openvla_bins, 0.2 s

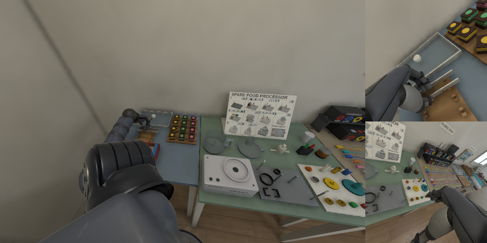R 489 179 262, 0 75 66, 81 -39 44, 96, tips 15 -12 123, 21 106 124, 4 106 125, -13 107 122, -28 104 102. L -256 45 865, 0 75 66, -15 65 -74, 13, tips 15 -33 124, 24 -62 125, 6 -61 125, -10 -40 66, -21 -39 59. Base. Head 54 41. Camera 660, 0 -75 -66

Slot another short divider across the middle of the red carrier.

128 128 128 128 128 128 255 128 128 128 128 128 128 128 128 128 128 128 128 128 128 128 129 135 135 128 128 128 36 128 128 128 128 128 128 128 128 128 128 128 128 128 128 128 128 128 128 128 128
